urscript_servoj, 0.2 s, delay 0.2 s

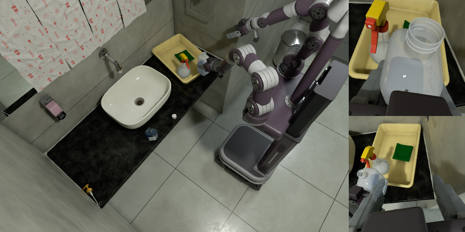R joints -3 -19 23 129 9 -1 -9, 440 -168 394, 74 4 -68, 6 -100 0, 80. L joints -28 12 69 76 20 -32 -10, 535 -19 188, 79 -22 -57, -27 -96 -1, 60. Torso joints 717. Camera -66 916 1442, 35 -35 -87, -78 -63 -6
servoj([-0.0580, -0.3287, 0.4054, 2.2542, 0.1531, -0.0186, -0.1553]) # right
rq_move(38) # right
servoj([-0.4885, 0.2029, 1.1961, 1.3183, 0.3410, -0.5506, -0.1773]) # left
rq_move(91) # left
set_torso([0.717])

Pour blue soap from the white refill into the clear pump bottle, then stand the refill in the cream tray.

servoj([-0.0592, -0.3470, 0.4339, 2.2369, 0.1420, -0.0113, -0.1435]) # right
servoj([-0.5392, 0.5224, 0.9500, 1.0692, 0.5333, -0.4000, -0.3582]) # left
rq_move(115) # left
